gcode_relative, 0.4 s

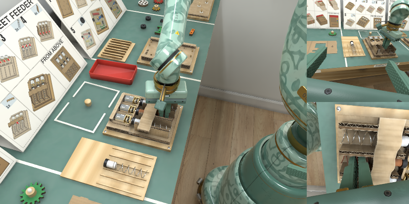R 401 -206 858, 0 0 -100, 94 -33 0, 5. L 334 163 1036, 61 -75 -24, -79 -61 -10, 110. Base. Camera 611 238 1459, -24 -62 -75, -94 35 2

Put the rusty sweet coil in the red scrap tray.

T1 G91 G1 X-8.7 Y7.0 Z0.1 A0.0 B0.0 C0.0 S0.0
